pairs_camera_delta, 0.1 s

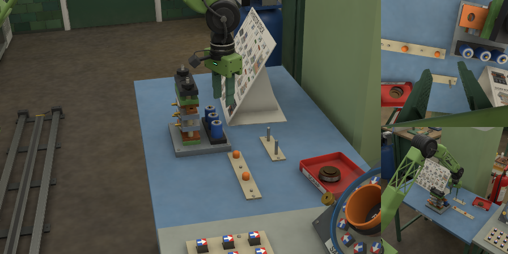R 91 -73 1460, 5 88 46, -54 -37 76, 46. Base. Camera 793, -5 -89 -46

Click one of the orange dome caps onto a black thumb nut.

position x=+22 y=+46 z=+12 rotation rx=-0.1 ry=+0.2 rz=-0.3 | base forward=+0 left=+0 turn_left=+0.0
